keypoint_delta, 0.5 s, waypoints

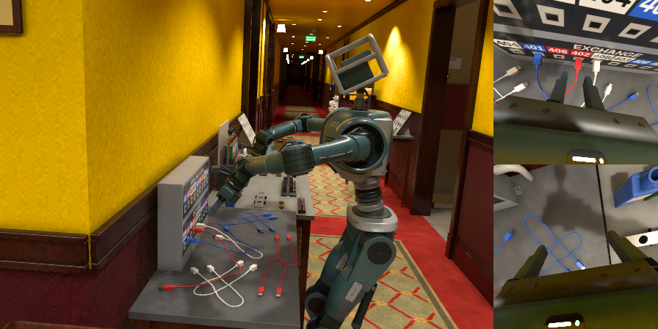R 19 488 2013, -33 94 3, 8 -1 100, 110. L -101 491 1549, -57 81 11, 19 0 98, 29. Base. Camera 645, 1 20 98, 100 -4 0

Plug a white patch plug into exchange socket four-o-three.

R499499500501500501501500501 L533439387557502554511502578 B500500500
